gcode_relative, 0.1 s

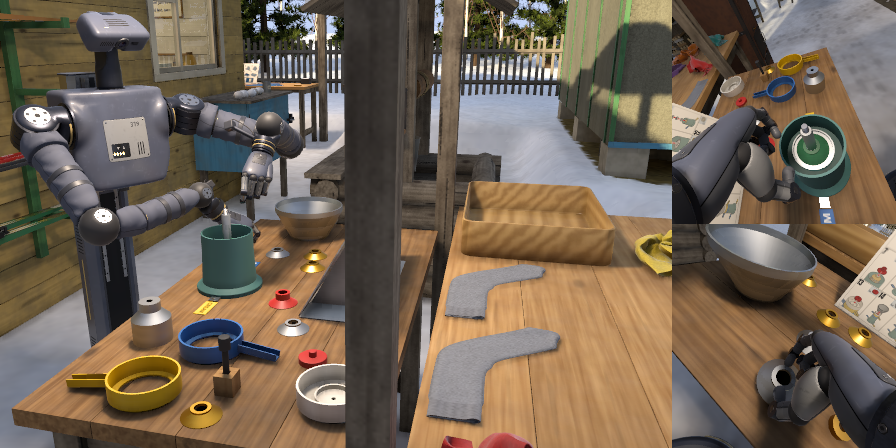R 300 242 21, -23 20 -95, 63 78 1, 19, tips 18 23 107, 18 69 108, 6 45 63, -10 42 56, -22 42 50. L 495 110 218, -20 -21 -96, -74 68 0, 27, tips 16 -18 106, 17 -76 107, 6 -44 75, -10 -40 66, -21 -39 60. Base. Camera 1705 -782 614, -67 68 -29, 72 70 -1

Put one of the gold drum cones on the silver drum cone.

T1 G91 G1 X3.2 Y-3.1 Z20.1 A0.1 B0.2 C-0.5 S3.6
T2 G91 G1 X1.4 Y23.1 Z-4.8 A0.0 B0.2 C1.5 S27.3
